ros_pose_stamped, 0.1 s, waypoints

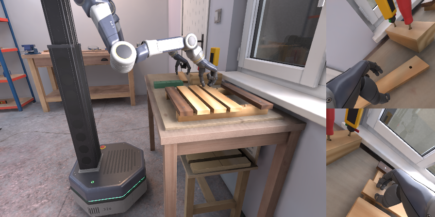R 594 -218 837, 2 5 -100, 100 3 2, 16, tips 15 31 124, 23 62 126, 6 62 125, -10 40 66, -21 39 60. L 575 204 816, 0 0 -100, -99 15 0, 61, tips 15 -9 125, 23 -84 126, 6 -84 125, -10 -40 66, -21 -39 59. Base. Camera 250 -1036 1065, 13 91 -39, 99 -15 -2
right_pose: {position: {x: 0.5941, y: -0.2185, z: 0.8372}, orientation: {x: -0.695, y: -0.718, z: -0.024, w: 0.008}}
right_gripper: {position: 0.0156}
right_thumb: {thumb_x: 0.0152, thumb_y: 0.0314, thumb_z: 0.1244}
right_index: {index_x: 0.0234, index_y: 0.0618, index_z: 0.1256}
right_middle: {middle_x: 0.0061, middle_y: 0.0620, middle_z: 0.1250}
right_ring: {ring_x: -0.0097, ring_y: 0.0399, ring_z: 0.0657}
right_little: {little_x: -0.0212, little_y: 0.0389, little_z: 0.0598}
left_pose: {position: {x: 0.5754, y: 0.2040, z: 0.8155}, orientation: {x: -0.653, y: 0.757, z: 0.001, w: 0.001}}
left_gripper: {position: 0.0605}
left_thumb: {thumb_x: 0.0153, thumb_y: -0.0087, thumb_z: 0.1247}
left_index: {index_x: 0.0234, index_y: -0.0843, index_z: 0.1255}
left_middle: {middle_x: 0.0058, middle_y: -0.0841, middle_z: 0.1255}
left_ring: {ring_x: -0.0100, ring_y: -0.0404, ring_z: 0.0661}
left_little: {little_x: -0.0213, little_y: -0.0387, little_z: 0.0593}
base: {forward: 0.0000, left: 0.0000, turn_left: 0.000}

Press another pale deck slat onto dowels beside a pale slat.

right_pose: {position: {x: 0.5937, y: -0.2191, z: 0.8201}, orientation: {x: -0.698, y: -0.716, z: -0.022, w: 0.010}}
right_gripper: {position: 0.0153}
right_thumb: {thumb_x: 0.0154, thumb_y: 0.0315, thumb_z: 0.1245}
right_index: {index_x: 0.0235, index_y: 0.0620, index_z: 0.1257}
right_middle: {middle_x: 0.0061, middle_y: 0.0622, middle_z: 0.1251}
right_ring: {ring_x: -0.0097, ring_y: 0.0398, ring_z: 0.0651}
right_little: {little_x: -0.0210, little_y: 0.0389, little_z: 0.0599}
left_pose: {position: {x: 0.5761, y: 0.2034, z: 0.8147}, orientation: {x: -0.653, y: 0.757, z: 0.002, w: 0.000}}
left_gripper: {position: 0.0606}
left_thumb: {thumb_x: 0.0152, thumb_y: -0.0088, thumb_z: 0.1248}
left_index: {index_x: 0.0233, index_y: -0.0847, index_z: 0.1255}
left_middle: {middle_x: 0.0058, middle_y: -0.0843, middle_z: 0.1255}
left_ring: {ring_x: -0.0100, ring_y: -0.0405, ring_z: 0.0663}
left_little: {little_x: -0.0206, little_y: -0.0388, little_z: 0.0586}
